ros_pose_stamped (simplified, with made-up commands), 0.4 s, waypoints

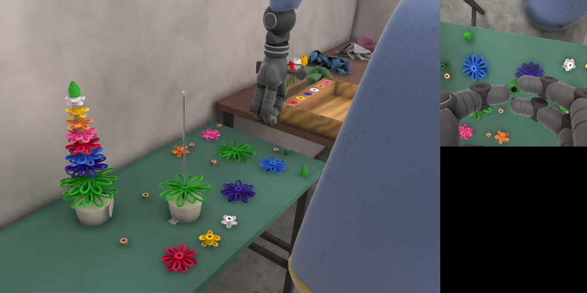R 522 -155 232, 0 -1 -100, -31 95 -1, 3, tips 0 -15 159, 15 14 161, -15 6 158. Camera -119 553 674, 67 -56 -49, -63 -78 3
pose: {position: {x: 0.5218, y: -0.1546, z: 0.2320}, orientation: {x: 0.157, y: -0.988, z: 0.003, w: 0.002}}
gripper: {position: 0.0028}
thumb: {thumb_x: 0.0000, thumb_y: -0.0153, thumb_z: 0.1585}
index: {index_x: 0.0152, index_y: 0.0138, index_z: 0.1607}
middle: {middle_x: -0.0152, middle_y: 0.0061, middle_z: 0.1580}

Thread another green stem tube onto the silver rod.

pose: {position: {x: 0.5407, y: -0.0310, z: 0.3402}, orientation: {x: 0.157, y: -0.988, z: 0.001, w: 0.004}}
gripper: {position: 0.0000}
thumb: {thumb_x: 0.0000, thumb_y: -0.0107, thumb_z: 0.1561}
index: {index_x: 0.0152, index_y: 0.0067, index_z: 0.1575}
middle: {middle_x: -0.0152, middle_y: 0.0059, middle_z: 0.1584}
